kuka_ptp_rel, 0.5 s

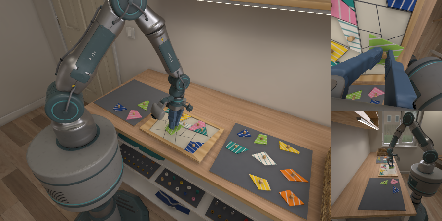R joints 46 35 120 -6 33 -111, 317 -313 909, -14 6 -99, -93 33 16, 12. Torso joints 243. Base. Camera -365 -561 1580, 72 30 -62, 38 -93 -1

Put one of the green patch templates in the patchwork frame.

PTP_REL {A1 5.99, A2 3.33, A3 -3.43, A4 -5.55, A5 -1.26, A6 -15.07}
GRIP(9.1)
